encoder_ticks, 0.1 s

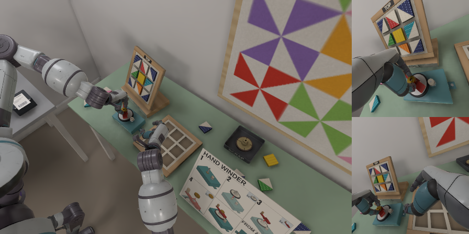R joints 87 41 -41 122 59 -61 82, 713 17 181, -3 82 -57, 100 3 0, 28, tips 21 24 153, 22 91 155, 9 54 92. L joints -15 129 49 126 68 -79 108, 685 259 103, 0 1 -100, -82 -57 0, 10, tips 22 -37 152, 23 -81 154, 9 -54 88. Torso joints 292. Base. Camera 474 -546 1099, 33 47 -81, 80 -60 -2
3037,2514,1586,3441,2722,1355,2985,28,21,24,153,22,91,155,9,54,92,1881,3511,2606,3482,2818,1149,3276,10,22,-37,152,23,-81,154,9,-54,88,292,0,0,2048

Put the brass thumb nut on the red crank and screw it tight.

3038,2514,1586,3440,2722,1354,2985,28,21,25,153,22,91,155,9,54,92,1907,3436,2580,3495,2781,1309,3022,0,23,-52,149,25,-67,150,9,-54,84,292,0,0,2048
